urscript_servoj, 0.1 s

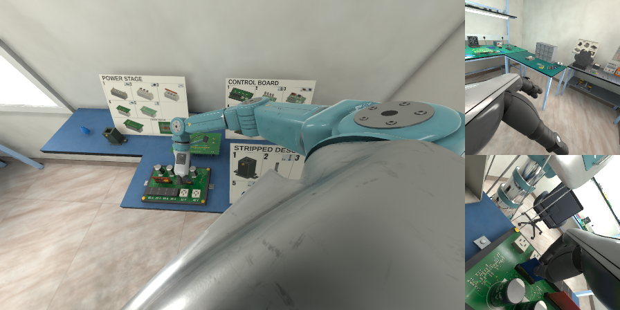R joints 60 22 -83 55 -67 74 63, 428 -99 851, 2 17 -98, -70 70 11, 0, tips 14 42 124, 17 53 124, 3 53 125. L joints 133 36 -134 141 66 -106 -148, 419 297 1185, 76 11 -64, 15 -99 0, 96, tips 15 12 123, 21 -106 124, 4 -106 125. Torso joints 404. Base. Head -44 56. Camera 89 -49 1448, 40 -39 -83, -69 -72 0
servoj([1.0499, 0.3753, -1.4433, 0.9604, -1.1711, 1.2973, 1.1039]) # right
rq_move(255) # right
set_thumb([0.014, 0.042, 0.124]) # right
set_index([0.017, 0.053, 0.124]) # right
set_middle([0.003, 0.053, 0.125]) # right
servoj([2.3272, 0.6370, -2.3340, 2.4691, 1.1495, -1.8522, -2.5830]) # left
rq_move(0) # left
set_thumb([0.015, 0.012, 0.123]) # left
set_index([0.021, -0.106, 0.124]) # left
set_middle([0.004, -0.106, 0.125]) # left
set_torso([0.404])
set_base([0.000, 0.000, 0.0000])
set_head([-0.7620, 0.9794])

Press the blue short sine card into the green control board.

servoj([1.0426, 0.3596, -1.4471, 0.9247, -1.1752, 1.2975, 1.0878]) # right
set_thumb([0.017, 0.067, 0.112]) # right
set_index([0.020, 0.037, 0.117]) # right
set_middle([0.005, 0.045, 0.121]) # right
servoj([2.3272, 0.6364, -2.3336, 2.4640, 1.1495, -1.8500, -2.5880]) # left
